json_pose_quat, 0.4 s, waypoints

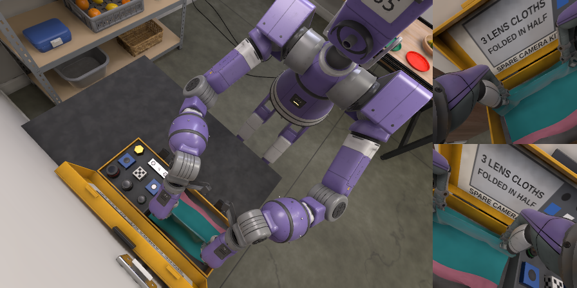R 634 -73 889, -9 10 -99, 100 2 -8, 0, tips 15 44 123, 22 51 126, 2 46 125, -13 47 122. L 627 92 889, -8 -11 -99, -100 -1 9, 0, tips 13 -45 124, 22 -50 126, 3 -51 127, -13 -47 122. Base. Camera 718 -11 1663, -44 -13 -89, -64 74 21
{"right": {"position": [0.634, -0.073, 0.889], "rotation": [0.067, -0.699, -0.712, -0.007], "gripper": 0.000, "thumb": [0.015, 0.044, 0.123], "index": [0.022, 0.051, 0.126], "middle": [0.002, 0.046, 0.125], "ring": [-0.013, 0.047, 0.122]}, "left": {"position": [0.627, 0.092, 0.889], "rotation": [0.068, 0.712, -0.699, 0.008], "gripper": 0.000, "thumb": [0.013, -0.045, 0.124], "index": [0.022, -0.050, 0.126], "middle": [0.003, -0.051, 0.127], "ring": [-0.013, -0.047, 0.122]}, "base": [0.000, 0.000, 0.000]}

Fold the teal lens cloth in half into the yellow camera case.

{"right": {"position": [0.617, -0.073, 0.868], "rotation": [0.076, -0.701, -0.710, 0.004], "thumb": [0.020, 0.072, 0.108], "index": [0.019, 0.029, 0.116], "middle": [0.005, 0.037, 0.120]}, "left": {"position": [0.609, 0.092, 0.868], "rotation": [0.079, 0.712, -0.698, -0.003], "thumb": [0.019, -0.076, 0.107], "index": [0.018, -0.029, 0.115], "middle": [0.005, -0.038, 0.120], "ring": [-0.013, -0.046, 0.122]}}
